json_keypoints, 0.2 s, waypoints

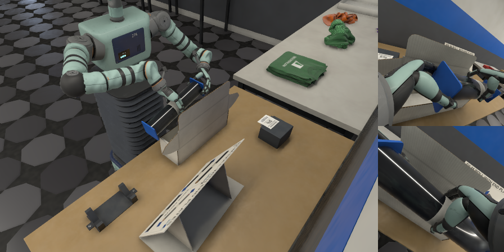R 477 -59 1004, 2 24 -97, 100 -1 1, 60, tips 2 3 103, 15 75 105, 2 76 106. L 471 75 1032, 0 -93 -36, -100 -2 4, 73, tips 11 5 104, 17 -84 105, 3 -77 106. Base. Camera 1113 -639 1705, -50 52 -69, 73 69 -1
{"right": {"points": [474.8, -88.2, 1120.0, 436.8, -58.8, 1003.1, 516.4, -59.7, 1004.1], "thumb": [1.9, 2.8, 103.4], "index": [15.5, 74.6, 105.2], "middle": [1.6, 75.6, 105.8]}, "left": {"points": [470.7, 187.4, 1075.6, 425.0, 74.5, 1034.2, 517.4, 76.4, 1030.5], "thumb": [10.8, 4.7, 104.2], "index": [16.8, -84.1, 105.0], "middle": [3.2, -76.7, 105.5]}, "base": [0.0, 0.0, 0.000]}

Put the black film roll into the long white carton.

{"right": {"points": [472.9, -81.6, 1124.0, 441.6, -52.1, 1007.4, 506.7, -51.7, 1008.2], "thumb": [15.1, 47.7, 94.1], "index": [17.1, 43.0, 99.4], "middle": [3.9, 57.6, 102.7]}, "left": {"points": [470.7, 182.8, 1073.5, 431.8, 70.3, 1031.7, 509.8, 71.5, 1028.7], "thumb": [13.6, -25.9, 105.4], "index": [17.3, -63.6, 107.4], "middle": [3.3, -72.4, 105.5]}}
